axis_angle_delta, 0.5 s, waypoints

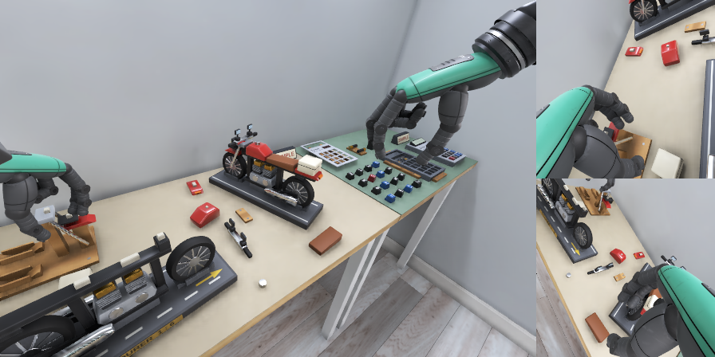R 466 -300 291, 0 1 -100, 57 82 0, 42, tips 15 18 124, 24 75 125, 6 75 125, -10 40 66, -21 39 59. L 551 203 161, -1 1 -100, -92 39 2, 43, tips 15 -18 124, 24 -76 125, 6 -76 126, -10 -40 66, -22 -39 60. Base. Camera 215 -24 429, 81 -24 -54, -24 -97 7

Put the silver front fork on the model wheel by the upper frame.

right position: 0.0 0.0 0.0; gripper: 4.2; thumb: 0.0 -0.1 0.0; ring: 0.0 0.0 0.0; little: 0.0 0.0 0.0
left position: 6.0 5.5 -0.2; rotation: -0.01 0.00 -1.00 35.6; gripper: 4.3; thumb: 0.0 0.1 0.0; index: 0.0 0.0 0.0; middle: 0.0 0.0 0.0; little: 0.1 0.0 0.0
base: 0.0 0.0 0.0
